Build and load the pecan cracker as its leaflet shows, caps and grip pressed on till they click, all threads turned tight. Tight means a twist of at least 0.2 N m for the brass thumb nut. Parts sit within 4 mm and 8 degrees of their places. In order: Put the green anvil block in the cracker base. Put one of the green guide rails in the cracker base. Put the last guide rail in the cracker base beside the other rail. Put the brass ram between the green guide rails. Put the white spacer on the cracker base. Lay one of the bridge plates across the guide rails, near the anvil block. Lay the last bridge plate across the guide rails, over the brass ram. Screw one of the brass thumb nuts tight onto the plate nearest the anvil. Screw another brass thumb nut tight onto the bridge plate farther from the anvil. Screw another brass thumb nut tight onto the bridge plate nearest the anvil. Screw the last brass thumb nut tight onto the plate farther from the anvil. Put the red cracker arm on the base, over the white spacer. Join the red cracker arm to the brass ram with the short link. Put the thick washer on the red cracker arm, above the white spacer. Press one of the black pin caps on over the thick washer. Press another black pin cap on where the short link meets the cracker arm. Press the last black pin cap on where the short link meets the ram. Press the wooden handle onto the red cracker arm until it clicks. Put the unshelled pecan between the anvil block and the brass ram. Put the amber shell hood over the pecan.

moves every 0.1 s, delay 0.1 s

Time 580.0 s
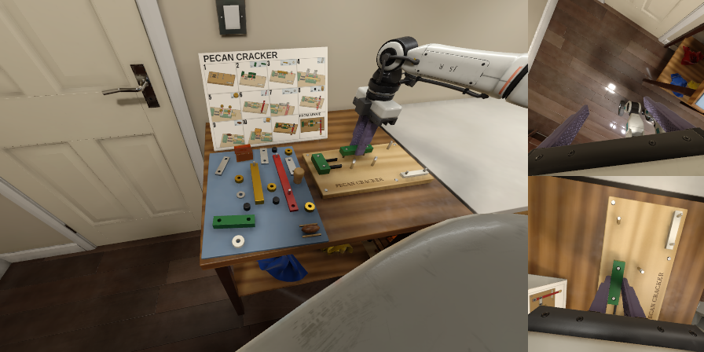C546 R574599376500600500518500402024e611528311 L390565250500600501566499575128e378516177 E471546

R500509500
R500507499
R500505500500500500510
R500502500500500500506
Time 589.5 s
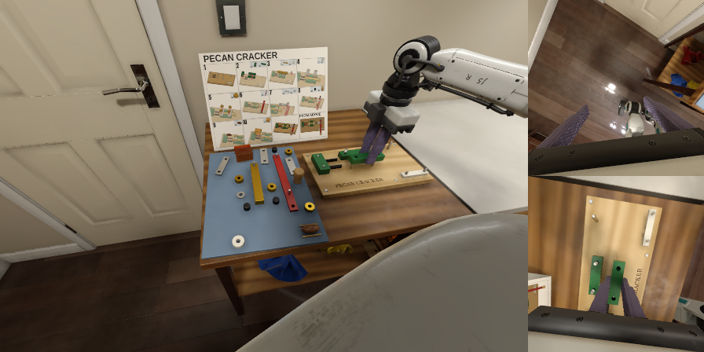C546 R576597363500600500518500402024e619535301 L390565250500600501566499575128e378516177 E471546

R500505500
hold
R500500500
hold
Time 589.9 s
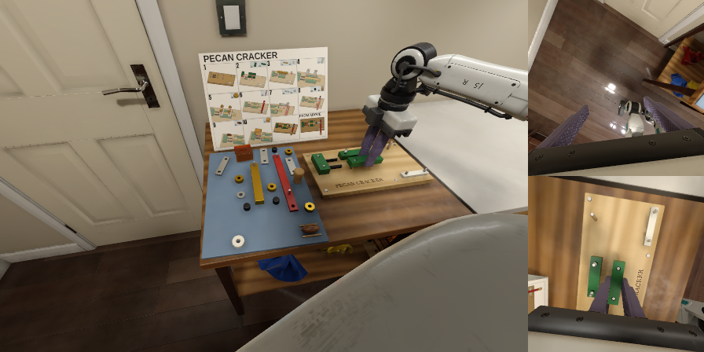C546 R576599363500600500518500402024e619535301 L390565250500600501566499575128e378516177 E471546

hold
R500500500
R500503500
R500507500
R500508500
R500507500
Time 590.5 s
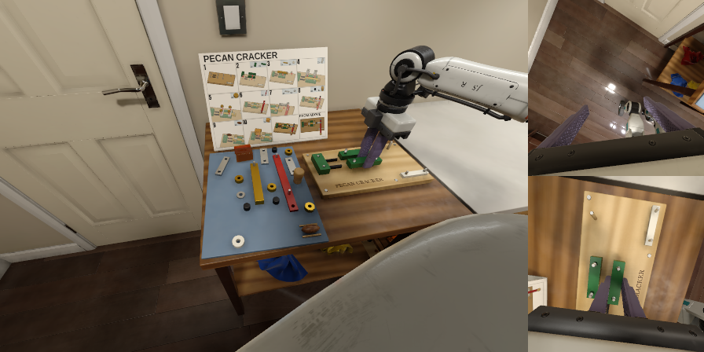C546 R576601363500600500518500402024e619535301 L390565250500600501566499575128e378516177 E471546

R500505500500500500510
R500502500500500500506
hold
hold
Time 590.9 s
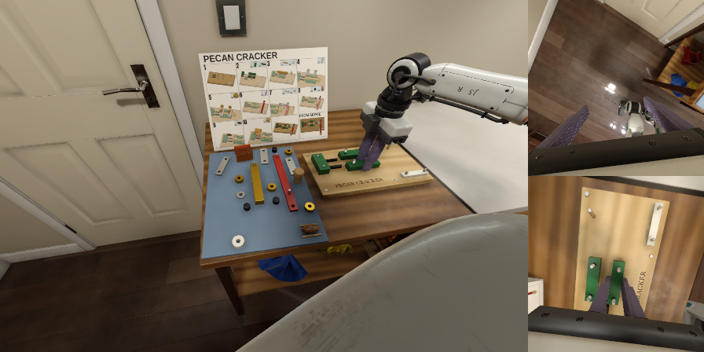C546 R576604363500600500518500402024e619535301 L390565250500600501566499575128e378516177 E471546

hold
R500496499
R500490499500499500500
R500481500500496500500
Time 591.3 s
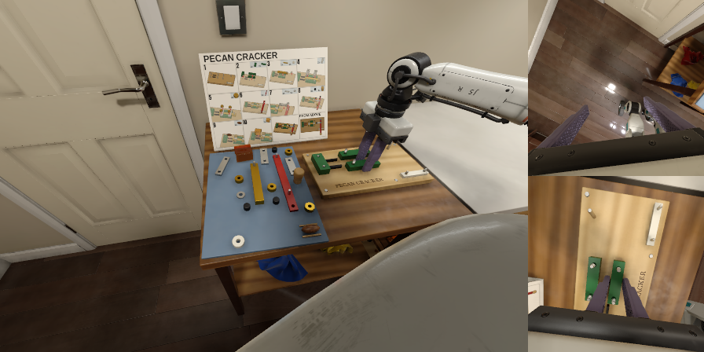C546 R576603363500600500518500402030e619535301 L390565250500600501566499575128e378516177 E471546

R497474500500492500503
R485476499500486500500
R471482498500480500500
R460489498500476499500
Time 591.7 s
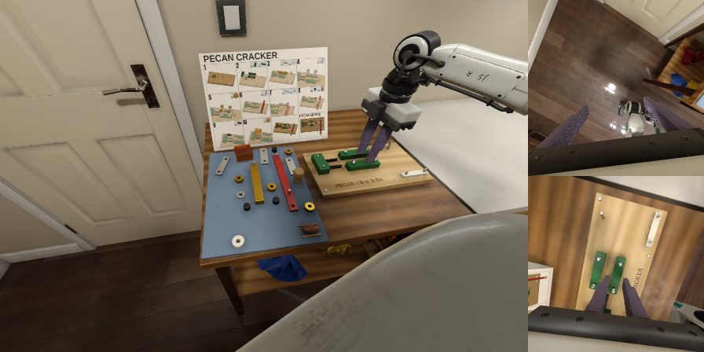C546 R573593363500600500530501405030e618534303 L390565250500600501566499575128e378516177 E471546

R454495498499474500500
R452498498499472500500e477483522
R453500497500472500500
R452499497500473501500
